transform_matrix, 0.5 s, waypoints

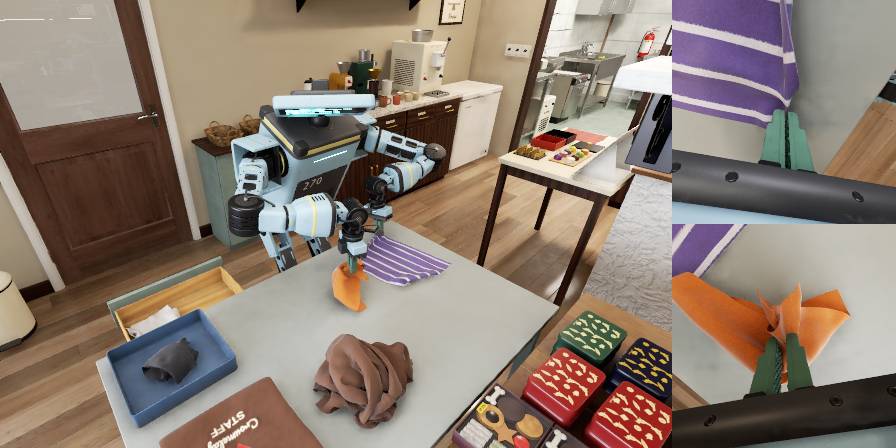R 464 -196 906, 0 1 -100, 92 -38 -1, 8. L 308 138 824, 16 1 -99, -98 -6 -16, 2. Base. Camera 1114 -904 1649, -61 60 -51, 70 72 0
right matrix: 0.382 0.924 -0.003 0.464 0.924 -0.382 0.009 -0.196 0.007 -0.006 -1.000 0.906; gripper: 0.008
left matrix: 0.060 -0.985 0.164 0.308 -0.998 -0.059 0.009 0.138 0.001 -0.164 -0.986 0.824; gripper: 0.002
base: 0.000 0.000 0.000

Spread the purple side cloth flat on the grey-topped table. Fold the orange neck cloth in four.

right matrix: 0.558 0.830 -0.011 0.424 0.830 -0.558 0.010 -0.235 0.002 -0.015 -1.000 0.899; gripper: 0.005
left matrix: 0.060 -0.985 0.164 0.308 -0.998 -0.059 0.010 0.138 0.000 -0.165 -0.986 0.824
